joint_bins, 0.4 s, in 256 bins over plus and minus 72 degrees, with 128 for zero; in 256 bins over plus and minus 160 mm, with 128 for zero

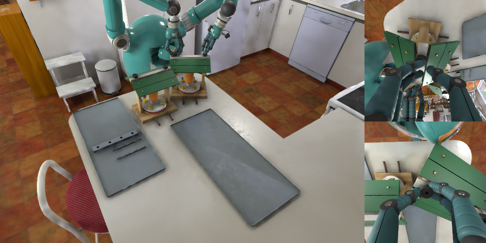R joints 171 43 -123 114 -23 63 152, 288 -15 262, 0 0 -100, -1 100 0, 15, tips 0 -16 145, 12 16 146, -12 17 146. L joints 141 71 -110 100 -30 79 18, 385 124 280, -20 -37 -91, 89 -46 -1, 4, tips 0 11 146, 12 -10 146, -12 -10 146. Torso joints 473. Base. Camera 1319 -614 874, -61 39 -69, 53 85 0

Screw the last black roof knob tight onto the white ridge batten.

114 135 146 127 113 137 126 38 128 108 137 128 144 134 128 146 134 128 128 128 128 128 128 128 12 128 128 128 128 128 128 128 128 128 129 128 128 128
